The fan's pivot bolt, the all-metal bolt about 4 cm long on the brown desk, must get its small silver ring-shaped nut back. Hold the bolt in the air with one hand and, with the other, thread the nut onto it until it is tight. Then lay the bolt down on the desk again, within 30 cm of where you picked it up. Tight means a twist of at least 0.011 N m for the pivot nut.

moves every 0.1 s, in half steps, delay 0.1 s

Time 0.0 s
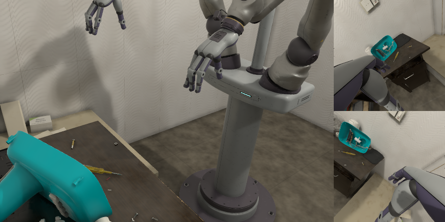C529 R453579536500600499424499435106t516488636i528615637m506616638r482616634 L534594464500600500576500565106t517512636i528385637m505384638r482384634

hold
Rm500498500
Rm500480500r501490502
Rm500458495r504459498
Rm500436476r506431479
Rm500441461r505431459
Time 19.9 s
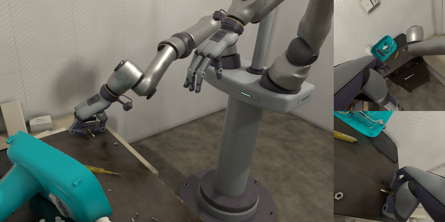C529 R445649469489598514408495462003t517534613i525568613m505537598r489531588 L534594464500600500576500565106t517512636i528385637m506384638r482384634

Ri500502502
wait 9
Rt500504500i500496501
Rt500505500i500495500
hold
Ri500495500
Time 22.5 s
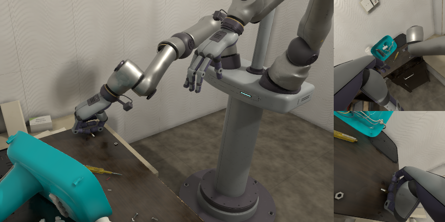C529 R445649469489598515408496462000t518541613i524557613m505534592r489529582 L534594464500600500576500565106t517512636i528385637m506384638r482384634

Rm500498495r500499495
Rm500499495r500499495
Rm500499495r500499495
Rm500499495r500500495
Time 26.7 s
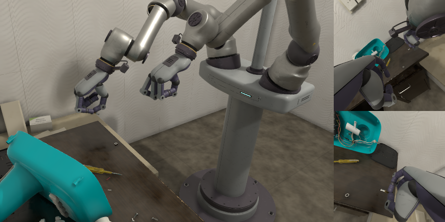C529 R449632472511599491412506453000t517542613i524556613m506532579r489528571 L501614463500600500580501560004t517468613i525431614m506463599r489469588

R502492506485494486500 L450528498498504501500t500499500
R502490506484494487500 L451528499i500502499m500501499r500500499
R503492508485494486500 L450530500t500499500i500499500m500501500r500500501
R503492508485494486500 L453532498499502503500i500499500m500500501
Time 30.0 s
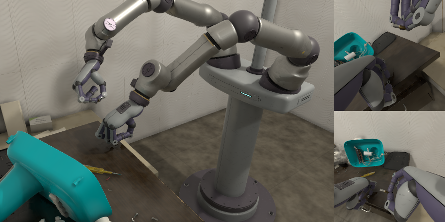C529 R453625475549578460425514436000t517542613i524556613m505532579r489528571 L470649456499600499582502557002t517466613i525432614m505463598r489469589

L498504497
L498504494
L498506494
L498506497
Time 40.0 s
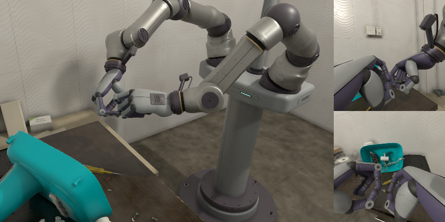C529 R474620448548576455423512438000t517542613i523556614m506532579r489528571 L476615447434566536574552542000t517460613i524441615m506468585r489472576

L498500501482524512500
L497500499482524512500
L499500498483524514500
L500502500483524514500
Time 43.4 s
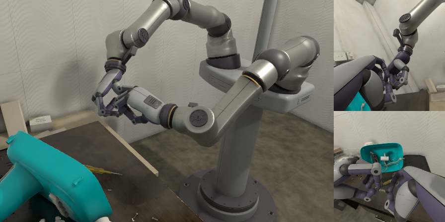C529 R474620448548576456423512438000t517542613i523556614m505532579r489528571 L476614447437564544563575482003t517467613i525431614m505464598r489469588

L520476491493500490500
L521472488492500488500
L518476490493500490500
L514482493494500492500
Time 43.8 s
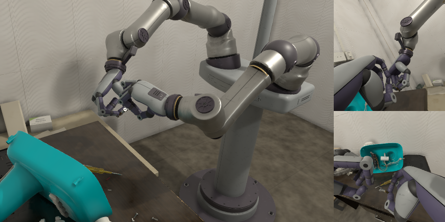C529 R474620448548576456423512438000t517542613i523556614m506532579r489528571 L480609445441570540568570478003t517467613i525431614m506464599r489469588

L511488495
L506494498498500497500
hold
L500498500
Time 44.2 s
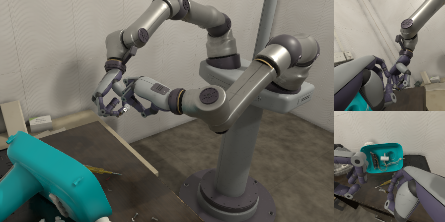C529 R474620448548576456423512438000t517542613i523556614m506532579r489528571 L482607444444573539571566477003t517467613i525431614m505464599r489469588

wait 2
Lt500500501i500499503m500500501
Lt502507511i501490514m500493511
Lt503521521i502472523m500475527
Lt496536521i503464519m500446536
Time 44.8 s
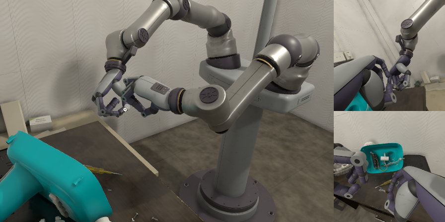C529 R474620448548576456423512438000t517542613i523556614m505532579r489528571 L482607444444573539571566477006t518468616i525429619m506462601r489469588

Lt496536512i503469509m500437527
Lt498524502m500454512
Lt501512499m500471502
Lt501505499i501494499m500485500
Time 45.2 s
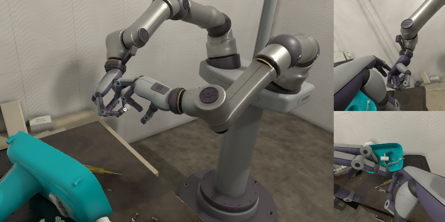C529 R474620448548576456423512438000t517542613i523556614m505532579r489528571 L482607444444573539571566477096t515507637i528390638m505399638r489469588

hold
hold
L498500501503496498500t500495501i499508501m500507500
L498500501508490494500t500489501i499512501m500511500
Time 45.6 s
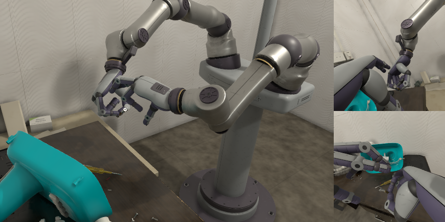C529 R474620448548576456423512438000t517542613i523556614m506532579r489528571 L482607444444573539571567477106t516512636i528385637m506385638r489469588

L500500500513484491500t500487501i499513500m500511500
L500500500517476489500t500488500i499510500m500511500
L500500500520474487500t500489500i499511500m500512500
L500500500522472485500t500489500i499512500m500512500
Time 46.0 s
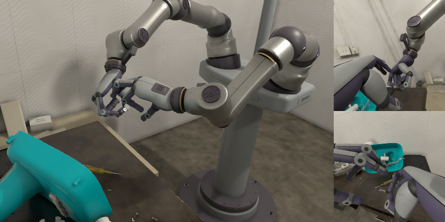C529 R474620448548576456423512438000t517542613i523556614m506532579r489528571 L482607444444573539577564492084t517499637i527399638m506397638r489469588

L500502500522472485500t500488500i499510500m500512500
L499500503522472485500t500489500i499511500m500512500
L500502500520472484500t500491500i499512500m500512500
L500500500520472484500t500491500i499512500m500513500
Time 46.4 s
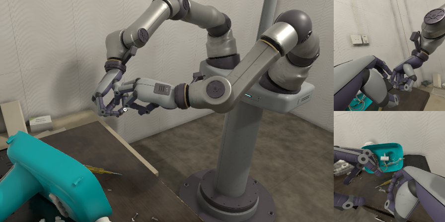C529 R474620448548576456423512438000t517542613i523556614m506532579r489528571 L482607444443573539582554518056t517485637i526412638m505413638r489469588

L500500500520472487500t500491500i499513500m500513500
L500500500520472487500t500490500i499507500m500508500
L498500501520472484500t500489500i499507500m500506500
L497500499520472484500t500498499i500504499m500503499r500500499
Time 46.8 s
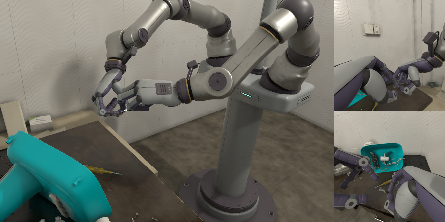C529 R474620448548576456423512438000t517542613i523556614m505532579r489528571 L482607444443573539581540543030t517474637i524428638m505428638r489469588

L498498501522472485500t500496499i500505499m500505499r500501496
L500500500520474487500t500497500i500501500m500501500r500499500
L500500500520472484500t500497500i500501500m500501500r500500501
L498500501520472484500t500500501i500499500m500499500
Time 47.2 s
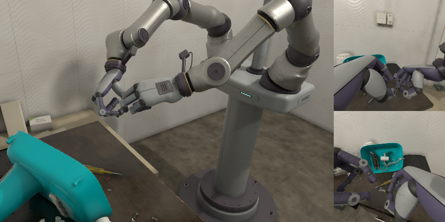C529 R474620448548576456423512438000t517542613i523556614m506532579r489528571 L482607444443573539573523564019t517468636i524432638m505432637r489470586

L498498501522472485500t500499500
L499500498520474487500
L499500498519472485500
L500500500519472485500
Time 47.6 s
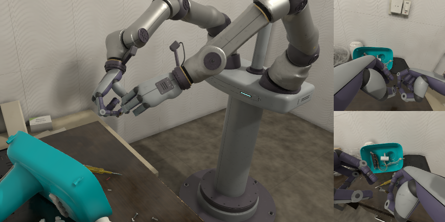C529 R474620448548576456423512438000t517542613i523556614m505532579r489528571 L482607444443573539560504580019t517467637i524432638m505431638r489470588

L498498501518478488500
L499500498515484490500
L499500498510486490500
L497498499509484492500
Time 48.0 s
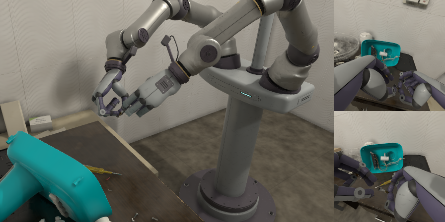C529 R474620448548576456423512438000t517542613i523556614m506532579r489528571 L482607444444573539545487588018t517466637i524431638m506431638r489470588

L498500501515478490500
L500502500518476488500
L498500501517478489500
L499500503513482491500
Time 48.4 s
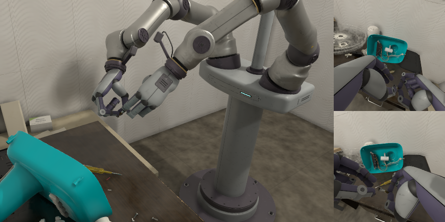C529 R474620448548576456423512438000t517542613i523556614m506532579r489528571 L481608444444573538530475592018t517466637i524431638m506431638r489470588

L501500502509488492500
L499502498507494496500
L496502501
L497504502500498500500
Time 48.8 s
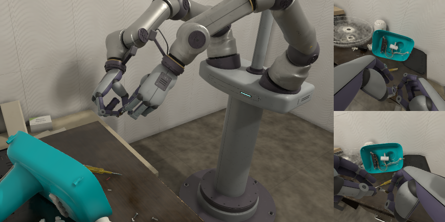C529 R474620448548576456423512438000t517542613i523556614m505532579r489528571 L481608444444573539519466592018t517466637i524431638m505431638r489470588

L493506504
L492510506
L492510506
L493508504
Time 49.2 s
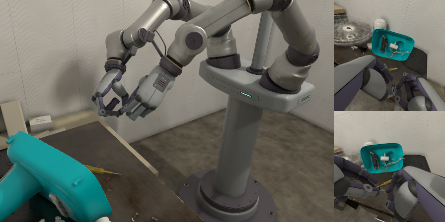C529 R474620448548576456423512438000t517542613i523556614m505532579r489528571 L480609445443573538518466592018t517466637i524431638m506431638r489470588

L497506502
L498504501
hold
hold
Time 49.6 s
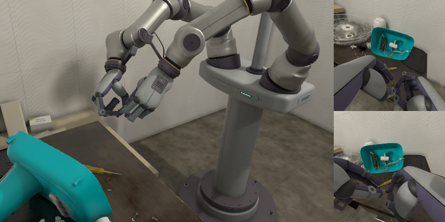C529 R474620448548576456423512438000t517542613i523556614m506532579r489528571 L479610446443573538518466592018t517466637i524431638m506431638r489470588

hold
L498502501498504501500
L497504502495508503500
L494506502493510504500
L494504502493512504500
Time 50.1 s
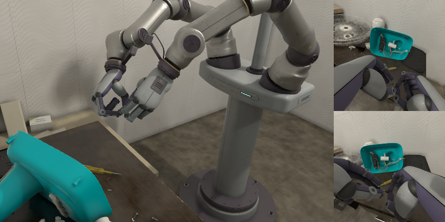C529 R474620448548576456423512438000t517542613i523556614m505532579r489528571 L479611446444573539522468592018t517466637i524431638m505431638r489470588

L495506503495510503500
L497504502497506502500
hold
hold
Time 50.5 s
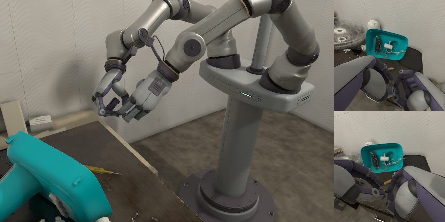C529 R474620448548576456423512438000t517542613i523556614m505532579r489528571 L478612447445573540529472592018t517466637i524431638m506431638r489470588

hold
Lt500495500i500504500m500504500
hold
Lt500495500i500504500m500504500
L499500498498502501500t500495500i500504500m500504500
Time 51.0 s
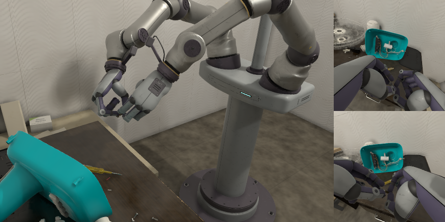C529 R474620448548576456423512438000t517542613i523556614m505532579r489528571 L478612447445573540529472592011t517462637i524435638m506435638r489470588

L499500498498504501500i500504500m500504500
L502500499495506503500t499496500i500504500m500504500
L502500499487516509500t499500500i500504500m500504500
L500500500480528516500i500504500m500499500
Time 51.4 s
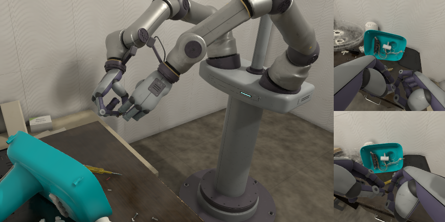C529 R474620448548576456423512438000t517542614i523556614m506532579r489528571 L478612446445573540533476591004t517459637i523439638m505439638r489470588

L498500501471538522500t500496499i500501500m500501500
L501500497458556531500t501490497i500501499m500502498r500501496
L501500497445570540500i500500499m500504498r500502495
L502502503441578545500i500502499r500501495
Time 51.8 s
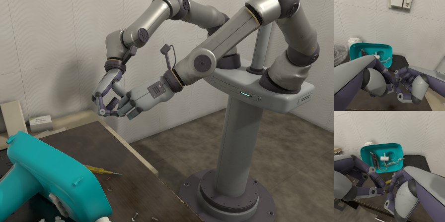C529 R474620448548576455423512438000t517542614i523556614m506532579r489528571 L477612446445574540565508576002t517458637i523440638m506439638r489470586

L499500503441580545500i500503499m500504498r500501495
L501502502441582545500t499494498r500501495
L503502501444578543500m500505498r500501495
L503504501458560534500t498494498r500501495
